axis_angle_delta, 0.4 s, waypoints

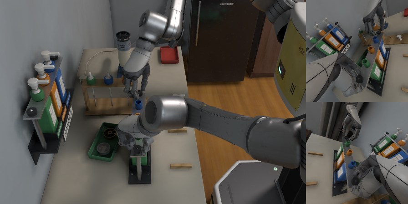R 619 -24 960, -1 -1 -100, 60 80 -1, 29, tips 15 28 134, 26 73 135, 6 73 135, -11 44 71. L 620 230 962, -1 1 -100, -78 62 2, 28, tips 15 -29 134, 25 -72 135, 7 -73 135, -11 -44 67. Base. Camera 575 807 1638, 0 -75 -66, -100 2 -2

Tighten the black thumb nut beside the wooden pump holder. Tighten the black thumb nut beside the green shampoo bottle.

right position: 0.3 0.2 0.1; rotation: 0.00 0.00 1.00 30.0; thumb: 0.0 0.0 0.1; index: 0.0 0.0 0.0; middle: 0.0 0.0 0.0; ring: 0.0 0.0 0.0
left position: 0.0 -0.1 0.0; rotation: -0.01 -0.02 1.00 30.5; gripper: 2.9; thumb: 0.0 0.1 0.0; index: 0.0 -0.1 0.0; middle: 0.0 0.0 -0.1; ring: 0.0 0.1 0.4
base: 0.0 0.0 0.0
